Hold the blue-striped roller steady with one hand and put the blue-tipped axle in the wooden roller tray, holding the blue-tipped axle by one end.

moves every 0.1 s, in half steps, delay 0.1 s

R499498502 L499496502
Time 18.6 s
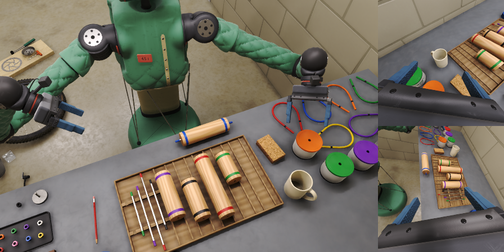C557 R417687376578563498533457416110e302749412 L600712390491560421412532534110e638769515

L499498502
hold
R497498503e500500504 Le496500500
Re496496509 Le494496504
Re495494511 Le493492506
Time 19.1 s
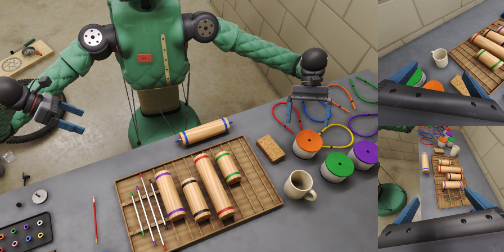C557 R417687376578563498533457416110e302749412 L600713390491560421412532534110e638768515

R499502502e495494511 L497500503e493494508
Re494490515 Le492490510
Re493488517 Le491488511
Re492486519 Le488488513
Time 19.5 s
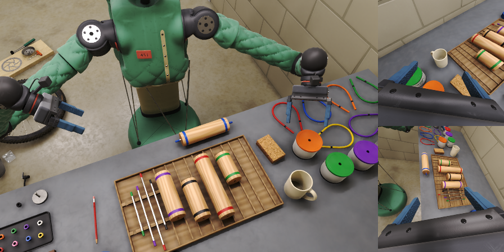C557 R417687376578563498533457416110e300746415 L600712390491560421412532534110e637766518

Re492484520 Le488488513
Re491482522 Le488486514
Re491482522 Le488484514
Re492480520 L499498502e486484514
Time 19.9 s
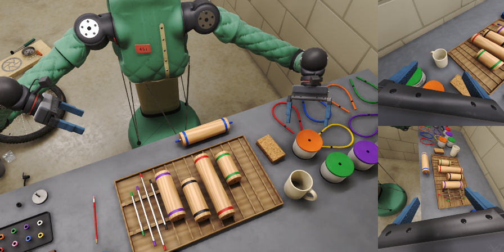C557 R417687376578563498533457416110e297742420 L600712390491560421412532534110e634763522

Re492480520 Le486484514
Re494478521 Le486484514
Re494480521 Le486484514
Re494480519 Le487482512
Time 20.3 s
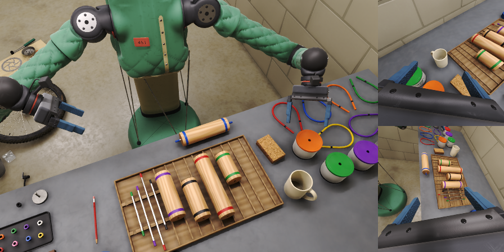C557 R417687376578563498533457416110e295737425 L600712390491560421412532534110e632760526

Re496482516 Le487484510
R498496504e497484514 L499496502e488486508
Re500486511 Le489488506
Re501488509 Le492488503
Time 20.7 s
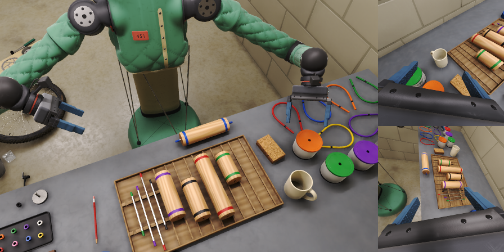C557 R417687376578563498533457416110e293733430 L600713390491560421412532535110e629757530

Re500490504 Le493490501
hold
R499496502e505498498 L499494502e497496497
hold
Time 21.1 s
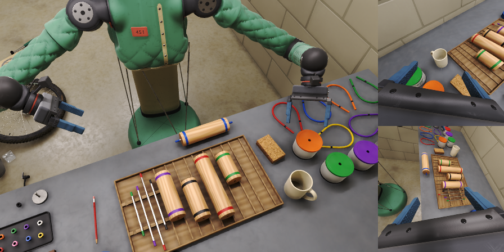C557 R417687376578563498533457416110e292730432 L600712390491560421412532534110e627755532

hold
L498498504
hold
hold
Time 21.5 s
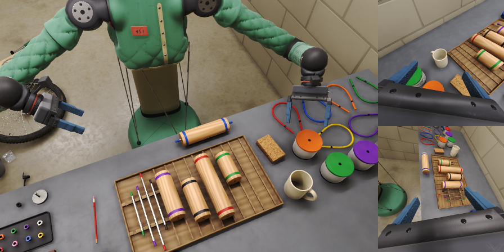C557 R417687376578563498533457416110e292730432 L600712390491560421412532534110e627754532

R518510509499502502460 L478502511504506500472
R537526520500502506460 L453510520509512499500
R561544529500502511460 L429518527513520499500
R573554534499504513460 L412524531518524499500
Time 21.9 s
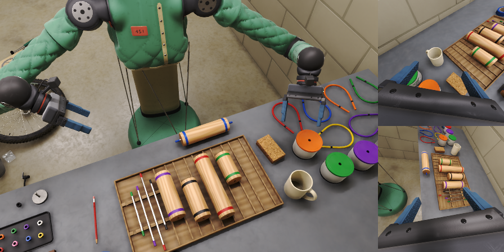C557 R422691378576565497533458416093e293731431 L594714392487563424414531541095e628753532

R579562539498506514460 L403528536520528498500
R579566539498506514464 L400530539520528498500e506490474
R577570538501504513500 L399534541520528498500e501498470
R574568536501504513500 L400538539520528499500
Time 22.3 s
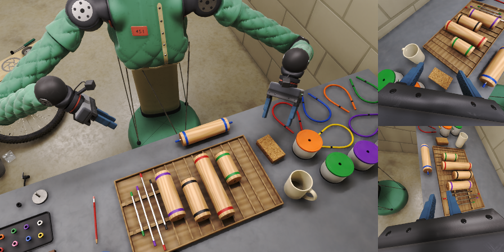C557 R439705386568573494535461415028e301735423 L574721399475573437424525560082e630750530

R574572536499504513500 L401540537520530499500
R574574536499504513500 L402542538520528498500
R572576536500504511500 L406544540519528497500
R569578532499506513500 L406546540518526499500e480526453
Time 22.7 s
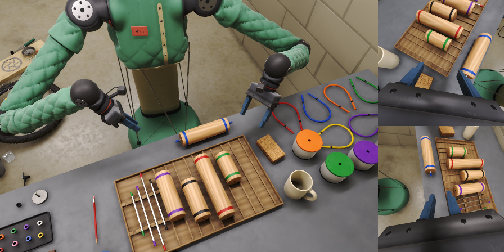C557 R454720393561579493536464414028e314742416 L554730406466582454438517576082e630750524

R566580533499506513500 L409552538520526499500e474536453
R564580533500504511500 L410552535518526499500
R559578530500502511500 L417550533518524499500
R553574528500504511500 L427548531515520500500
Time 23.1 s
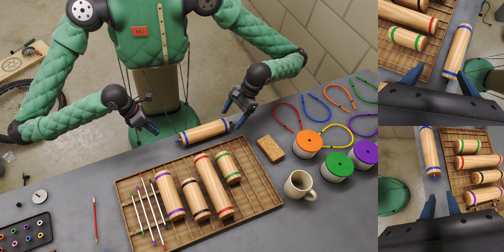C557 R469738399554584491536467412028e328751411 L536741414460587471453507588082e626755516

R541556521 L443538524511516500500
R529538514498502504500 L461524516507512499500
R512518507 L479510509
hold
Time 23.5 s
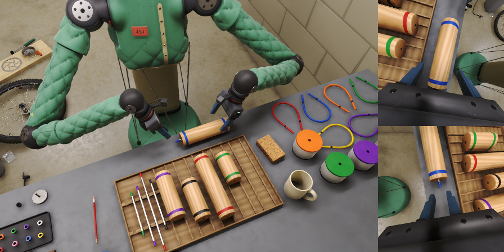C557 R477749402550586490536469412028e338759410 L526748418458589482462501593082e622760511

hold
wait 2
L497496501
R495496502 L497494503
hold
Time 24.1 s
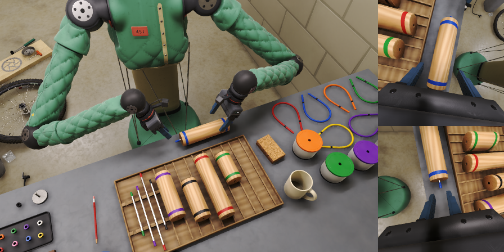C557 R477749402550586490536469412028e338759410 L526749418458589482462500593082e621760510

R497496503
hold
hold
R506508500 L488518497502500501500
R515520500e517520507 L477540493
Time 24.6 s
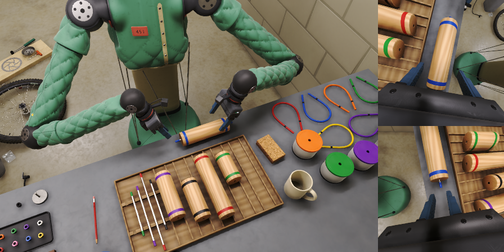C557 R477749403550586490536469412028e338759410 L526749418458589482462500593082e621760510

R523530501502500501500 L470556490
R523532501 L470554490e470536499
R522528500 L473548491e472534499
R517524500 L478538495500500500460
